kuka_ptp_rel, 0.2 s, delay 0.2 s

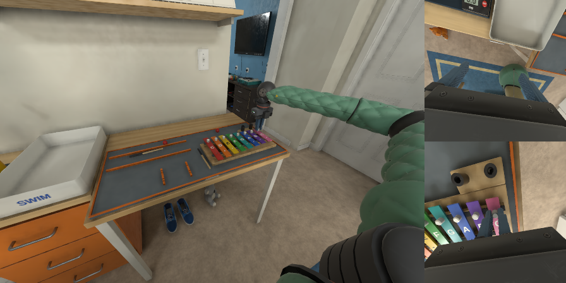R joints 99 77 -95 104 -87 93 -153, 691 -571 832, 0 0 -100, 0 -100 0, 13. L joints 154 72 -131 113 114 -103 37, 590 484 1071, 0 0 -100, 0 -100 0, 110. Torso joints 447. Base. Head -24 34. Camera 139 -36 1225, 76 -33 -56, -40 -92 0

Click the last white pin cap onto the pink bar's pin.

R: PTP_REL {A1 -0.37, A2 0.06, A3 -0.10, A4 0.05, A5 -0.19, A6 -0.42, A7 -0.02}
R: GRIP(0.0)
